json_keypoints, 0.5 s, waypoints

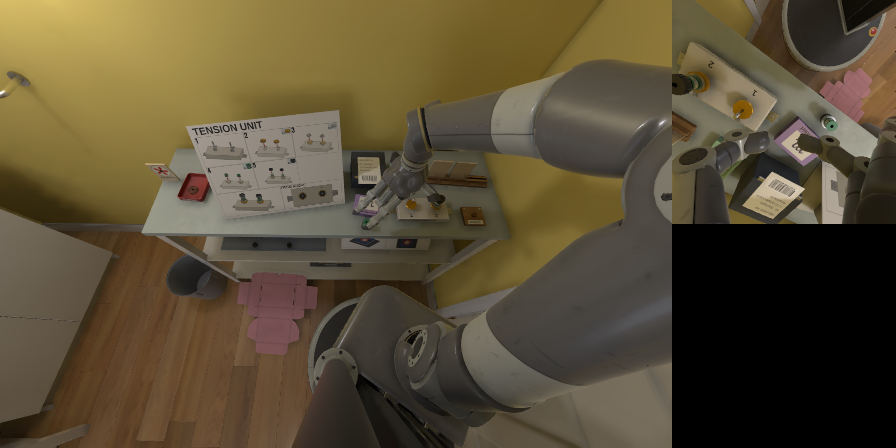R 410 239 105, 1 0 -100, -90 44 -1, 33, tips 0 -30 157, 30 125 157, 0 27 160, -30 125 157. Camera -7 191 714, 37 24 -90, 54 -84 0
{"arm": {"points": [409.2, 239.4, 224.7, 433.8, 227.7, 104.9, 386.1, 250.9, 104.6], "thumb": [0.0, -29.6, 157.4], "index": [30.3, 124.9, 156.9], "middle": [0.0, 26.7, 160.2], "ring": [-30.3, 124.6, 157.2]}}

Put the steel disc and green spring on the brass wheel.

{"arm": {"points": [342.7, 284.4, 210.2, 361.2, 265.6, 90.2, 324.0, 303.4, 90.3], "thumb": [0.0, -29.4, 157.4], "index": [30.3, 124.8, 157.1], "middle": [0.0, 26.6, 160.1], "ring": [-30.3, 123.8, 158.0]}}
